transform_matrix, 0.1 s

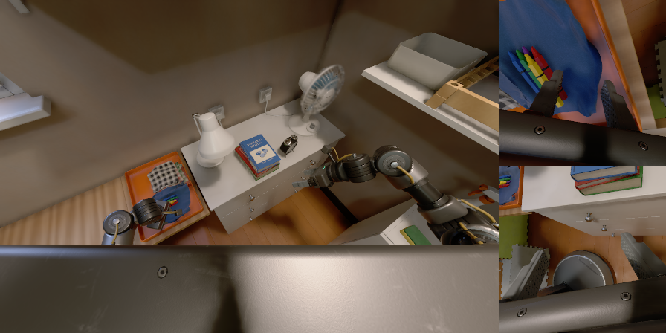R 433 -209 249, 23 60 -76, 69 -65 -30, 90. L 332 385 65, 19 14 -97, -97 15 -17, 48. Base. Head 0 58. Camera 119 -1 844, 53 0 -85, 0 -100 0
right matrix: 0.683 0.692 0.233 0.433 0.458 -0.654 0.602 -0.209 0.569 -0.304 -0.764 0.249; gripper: 0.090
left matrix: -0.121 -0.974 0.193 0.332 -0.979 0.149 0.139 0.385 -0.164 -0.172 -0.971 0.065; gripper: 0.048
base: 0.000 0.000 0.000
head: 0.000 1.014

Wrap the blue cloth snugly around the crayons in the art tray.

right matrix: 0.683 0.692 0.234 0.433 0.458 -0.655 0.601 -0.209 0.569 -0.303 -0.764 0.249
left matrix: -0.229 -0.949 0.218 0.328 -0.953 0.265 0.150 0.383 -0.200 -0.173 -0.965 0.066
